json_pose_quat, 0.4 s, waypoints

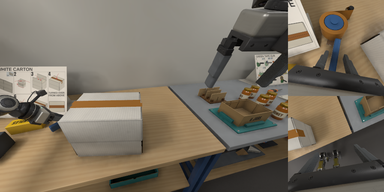R 344 -209 337, 25 0 -97, 1 -100 1, 110. L 540 415 53, 54 -35 -77, -54 -84 0, 47. Base. Camera 131 -1 423, 86 -1 -50, -1 -100 0
{"right": {"position": [0.344, -0.209, 0.337], "rotation": [0.002, 0.992, 0.004, 0.127], "gripper": 0.110}, "left": {"position": [0.540, 0.415, 0.053], "rotation": [0.096, 0.903, -0.266, 0.325], "gripper": 0.047}, "base": [0.000, 0.000, 0.000]}

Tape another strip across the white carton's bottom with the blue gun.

{"left": {"position": [0.563, 0.399, 0.017], "rotation": [0.095, 0.902, -0.266, 0.325], "gripper": 0.042}}
